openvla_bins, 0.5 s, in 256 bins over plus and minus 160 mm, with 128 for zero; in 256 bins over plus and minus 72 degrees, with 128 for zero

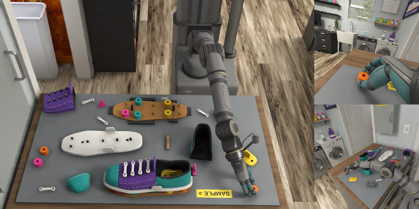R 324 285 1235, 54 73 42, -22 60 -77, 24, tips 13 19 105, 18 56 106, 3 55 106. Base. Camera 1997, 1 -67 -75

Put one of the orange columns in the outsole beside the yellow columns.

124 116 121 128 127 127 19 129 139 125 127 121 125 128 127 127 128 128 128
